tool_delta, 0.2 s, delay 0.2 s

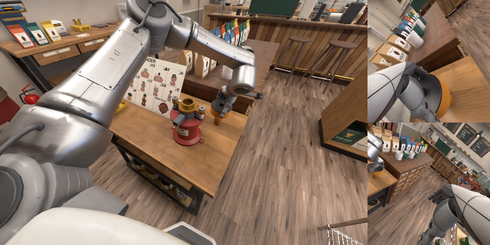R 498 103 76, 0 100 0, 42 0 91, 104, tips 9 -10 133, 25 112 135, 7 113 135, -11 113 131. L 198 430 529, -18 98 2, -15 0 -99, 104, tips 9 11 132, 25 -113 134, 6 -109 135, -11 -108 131. Base. Head 25 45. Camera 547, 0 71 70, 100 0 0

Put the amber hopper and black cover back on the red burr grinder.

R500500500 L500500500500500500455t501460502i499520504m500512501r500502500 B500500500
